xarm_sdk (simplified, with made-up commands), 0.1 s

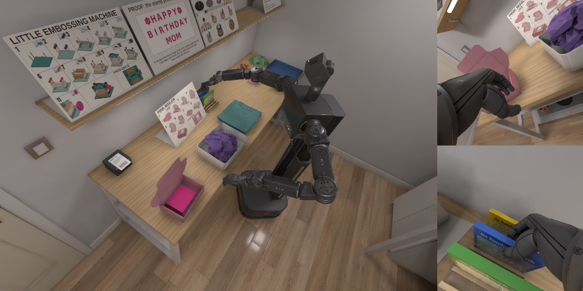R 611 -558 106, 20 27 -94, 79 -61 -1, 9, tips 13 24 105, 18 46 105, 3 46 105, -11 46 102, -23 45 92. L 491 325 152, 19 -9 -98, -89 41 -21, 30, tips 12 -18 104, 18 -61 105, 3 -61 105, -11 -61 102, -23 -63 92. Base. Camera 719 875 1169, -14 -62 -77, -99 8 12
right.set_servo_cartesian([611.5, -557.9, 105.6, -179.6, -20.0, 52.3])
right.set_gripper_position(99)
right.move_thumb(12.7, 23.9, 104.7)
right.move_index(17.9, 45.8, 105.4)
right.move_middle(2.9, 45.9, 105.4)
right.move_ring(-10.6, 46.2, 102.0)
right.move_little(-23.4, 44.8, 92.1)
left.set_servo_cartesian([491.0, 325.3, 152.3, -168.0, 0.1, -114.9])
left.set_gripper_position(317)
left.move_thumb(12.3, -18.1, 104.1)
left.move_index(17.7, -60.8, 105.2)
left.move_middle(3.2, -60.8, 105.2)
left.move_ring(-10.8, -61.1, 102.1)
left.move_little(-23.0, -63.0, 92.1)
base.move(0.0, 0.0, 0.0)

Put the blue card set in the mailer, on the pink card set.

right.set_servo_cartesian([611.0, -557.6, 120.5, -179.6, -19.9, 52.1])
right.set_gripper_position(0)
right.move_thumb(13.8, 39.3, 99.7)
right.move_index(17.3, 39.4, 103.1)
right.move_middle(3.3, 41.6, 103.3)
right.move_ring(-10.1, 45.5, 101.5)
right.move_little(-23.1, 43.3, 91.9)
left.set_servo_cartesian([491.2, 325.2, 152.3, -167.9, 0.1, -114.9])
left.set_gripper_position(322)
left.move_thumb(12.4, -17.8, 104.1)
left.move_index(17.7, -61.3, 105.2)
left.move_middle(3.3, -60.3, 105.9)
left.move_ring(-10.9, -61.4, 102.1)
left.move_little(-23.0, -62.8, 92.1)
base.move(0.0, -0.1, 0.0)
